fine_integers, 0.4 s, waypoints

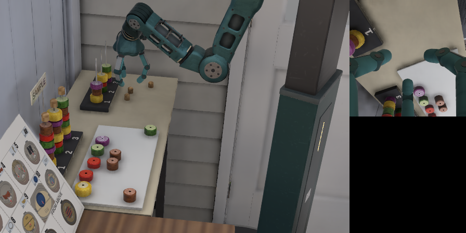R 451 82 146, 1 0 -100, -87 49 -1, 54, tips 0 -35 152, 31 18 153, -31 18 153. Base. Camera -451 1400 894, 42 -77 -48, -86 -51 6
45126,8180,14590,-15790,27104,-69,5445,0,-3534,15219,3074,1775,15256,-3095,1787,15303,0,0,0

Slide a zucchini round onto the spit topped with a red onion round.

32228,14049,5541,-15685,27198,-29,5431,0,-3590,15215,3036,1764,15244,-3054,1767,15295,9,-1,0
